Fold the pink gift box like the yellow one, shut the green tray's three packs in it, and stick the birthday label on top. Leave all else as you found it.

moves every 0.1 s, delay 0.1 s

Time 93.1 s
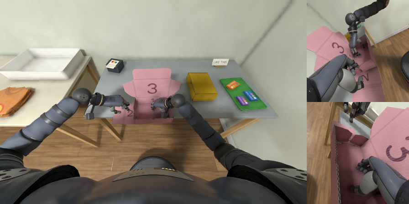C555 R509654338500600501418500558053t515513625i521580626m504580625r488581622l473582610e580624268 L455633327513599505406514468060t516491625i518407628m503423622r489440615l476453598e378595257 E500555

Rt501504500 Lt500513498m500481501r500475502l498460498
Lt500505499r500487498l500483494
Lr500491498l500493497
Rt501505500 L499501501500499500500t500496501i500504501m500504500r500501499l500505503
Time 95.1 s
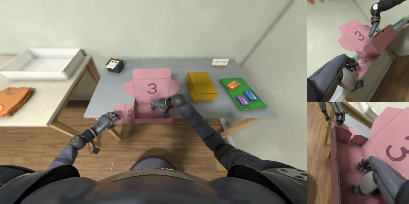C555 R509654338500600501418499558054t515512624i521581625m504581625r488581622l473582610e580624268 L441655322540576551453565440035t516477624i521428625m504426625r488424622l472422609e399614211 E500555

Rm500500501 L506462502502505499500t499504500e478484504
Rt501508501i500498501 L512453501503506498500t499503500e477482505
Rt502509501 L520451501503508497500t499501500e478484510
Ri501497500 L528455502503509497500e480487516
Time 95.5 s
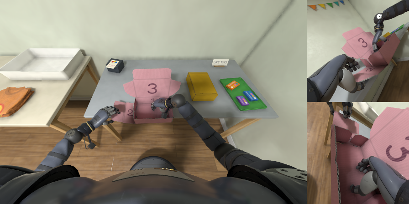C555 R509654338500600501418499558054t515512625i521581626m504581625r488581622l473582610e580624268 L445638323546573550450568446044t515485624i521425625m504425625r488424622l472422609e390607213 E500555

L536461503503509497500t500498500e482490523
Rt502508499 L542468503502510497500t500497500
L546476503501510498500t500496500
Ri499501500 L549484504500509499500t501495500
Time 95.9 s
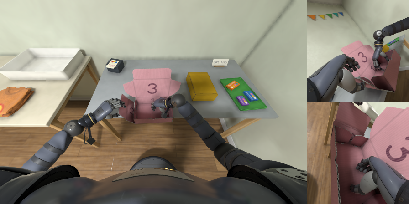C555 R509654338500600500418500558052t515513625i522578626m504581625r488581622l473582610e580624268 L461622323556570545446572456045t514485625i521425625m504425625r488424622l472422609e383603226 E500555

Rt502509499i499502500m500499500 L548496505500509499500t501495500
L545507506501510498500t501495500e516519533
Ri499502500 L538518506501510498500t501496500e527528521
Rm501499500 L527521506501510498500
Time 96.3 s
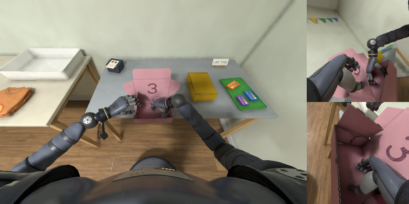C555 R509654338500600501418499558053t515513624i521579625m504581625r488581622l473582610e581624268 L481621325563568538441573465042t514482625i521425625m504425625r488424622l472422609e388610240 E500555

Ri499503500 L504507505501511498500
L480489504501512497500t502500499i500499500m500499500l500499500
Rm500498501 L461487505t501502500
L452493506t501504500
